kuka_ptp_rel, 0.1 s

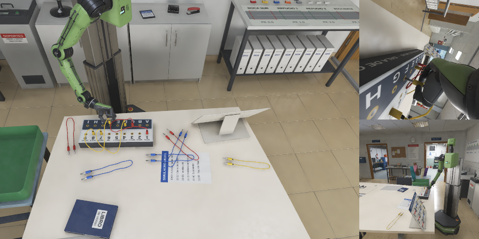R joints -35 23 70 36 -58, 255 -354 103, 76 -50 -40, 53 84 -5, 2, tips 19 34 106, 18 57 108, 6 45 62, -10 43 55. Torso joints 912. Base. Camera 1049 -1004 1358, -28 57 -77, 84 53 8

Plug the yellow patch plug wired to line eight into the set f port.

GRIP(0.0)
